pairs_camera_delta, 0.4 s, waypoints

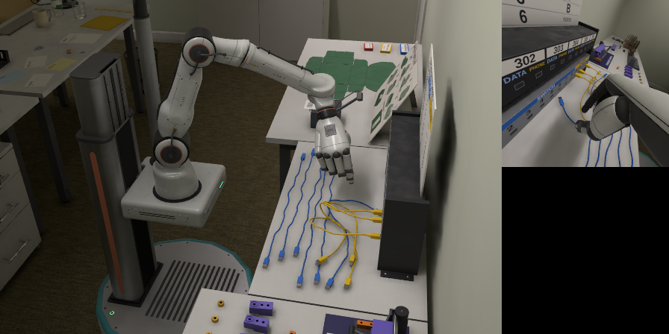R 317 25 1840, 33 83 46, -11 51 -85, 10, tips 21 44 177, 22 88 178, 9 62 106, -14 57 94, -30 56 85. Base. Camera 1144, -3 -83 -55

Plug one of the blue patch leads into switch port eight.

position x=+42 y=+76 z=+12 rotation rx=+1.2 ry=+10.0 rz=+4.0 grip=+1 thumb thumb_x=+0 thumb_y=+0 thumb_z=+0 index index_x=+0 index_y=+1 index_z=+0 middle middle_x=+0 middle_y=+0 middle_z=+0 ring ring_x=+0 ring_y=+0 ring_z=+0 little little_x=+0 little_y=+0 little_z=+0 | base forward=+0 left=+0 turn_left=+0.0
